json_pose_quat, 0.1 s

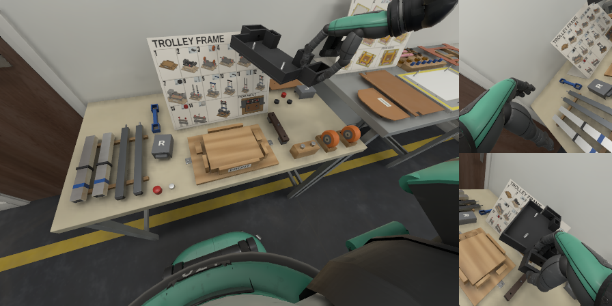R 438 -340 1049, 6 21 -98, 93 34 13, 32, tips 14 25 123, 23 71 125, 7 72 126, -10 43 56, -22 42 51. L 467 329 1062, 23 -11 -97, -87 41 -26, 96, tips 15 12 123, 21 -106 124, 4 -106 125, -13 -107 122, -28 -104 102. Base. Head -17 47. Camera 146 -24 1243, 51 -20 -83, -29 -95 5
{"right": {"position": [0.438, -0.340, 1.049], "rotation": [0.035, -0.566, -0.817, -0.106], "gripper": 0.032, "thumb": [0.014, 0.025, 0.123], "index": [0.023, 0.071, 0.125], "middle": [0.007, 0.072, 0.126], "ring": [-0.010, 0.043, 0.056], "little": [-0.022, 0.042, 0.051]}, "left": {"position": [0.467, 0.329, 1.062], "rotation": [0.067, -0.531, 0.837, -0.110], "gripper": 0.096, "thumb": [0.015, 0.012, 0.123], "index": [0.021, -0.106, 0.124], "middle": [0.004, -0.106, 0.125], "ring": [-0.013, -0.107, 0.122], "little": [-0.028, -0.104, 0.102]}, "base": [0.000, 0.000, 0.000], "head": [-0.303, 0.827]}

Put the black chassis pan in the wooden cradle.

{"right": {"position": [0.441, -0.329, 1.026], "rotation": [0.025, -0.492, -0.865, -0.099], "gripper": 0.017, "thumb": [0.016, 0.053, 0.114], "index": [0.021, 0.053, 0.121], "middle": [0.006, 0.055, 0.119], "little": [-0.021, 0.042, 0.051]}}
